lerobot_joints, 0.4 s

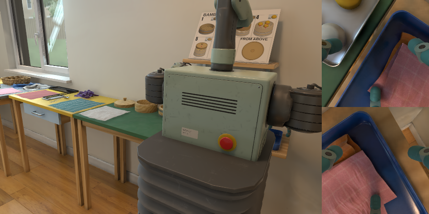R joints 86 23 -97 86 -147 93 12, 640 -134 46, 41 -14 -90, -82 -50 -30, 101, tips 0 -58 147, 50 29 147, -52 30 146. L joints 93 20 -110 86 -139 87 20, 637 142 44, 41 21 -89, 83 -48 27, 100, tips 0 58 147, 50 -29 147, -50 -29 146. Torso joints 290. Base. Camera -596 -187 484, 82 50 -28, 53 -85 3
{"right_j1.pos": 86.0, "right_j2.pos": 23.0, "right_j3.pos": -97.3, "right_j4.pos": 85.7, "right_j5.pos": -147.3, "right_j6.pos": 93.3, "right_j7.pos": 11.9, "right_grip.pos": 71, "right_thumb_x.pos": 0.0, "right_thumb_y.pos": -58.0, "right_thumb_z.pos": 146.7, "right_index_x.pos": 49.7, "right_index_y.pos": 29.1, "right_index_z.pos": 146.9, "right_middle_x.pos": -51.9, "right_middle_y.pos": 30.2, "right_middle_z.pos": 146.1, "left_j1.pos": 93.4, "left_j2.pos": 20.3, "left_j3.pos": -110.5, "left_j4.pos": 85.6, "left_j5.pos": -139.4, "left_j6.pos": 87.3, "left_j7.pos": 20.3, "left_grip.pos": 70, "left_thumb_x.pos": 0.0, "left_thumb_y.pos": 58.0, "left_thumb_z.pos": 146.9, "left_index_x.pos": 50.3, "left_index_y.pos": -29.2, "left_index_z.pos": 146.8, "left_middle_x.pos": -49.9, "left_middle_y.pos": -28.8, "left_middle_z.pos": 146.2, "t1.pos": 290.1, "forward.pos": 0.0, "left.pos": 0.0, "turn_left.pos": 0.0}

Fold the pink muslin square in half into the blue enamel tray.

{"right_j1.pos": 85.6, "right_j2.pos": 23.0, "right_j3.pos": -96.4, "right_j4.pos": 86.6, "right_j5.pos": -148.6, "right_j6.pos": 94.8, "right_j7.pos": 11.8, "right_grip.pos": 71, "right_thumb_x.pos": 0.0, "right_thumb_y.pos": -58.2, "right_thumb_z.pos": 146.7, "right_index_x.pos": 50.0, "right_index_y.pos": 29.4, "right_index_z.pos": 146.8, "right_middle_x.pos": -50.8, "right_middle_y.pos": 29.1, "right_middle_z.pos": 146.1, "left_j1.pos": 93.3, "left_j2.pos": 20.2, "left_j3.pos": -110.7, "left_j4.pos": 85.7, "left_j5.pos": -139.7, "left_j6.pos": 87.3, "left_j7.pos": 20.6, "left_grip.pos": 74, "left_thumb_x.pos": 0.0, "left_thumb_y.pos": 58.2, "left_thumb_z.pos": 146.9, "left_index_x.pos": 50.7, "left_index_y.pos": -29.3, "left_index_z.pos": 146.7, "left_middle_x.pos": -55.2, "left_middle_y.pos": -32.4, "left_middle_z.pos": 146.2, "t1.pos": 288.9, "forward.pos": 0.0, "left.pos": -0.1, "turn_left.pos": 0.0}
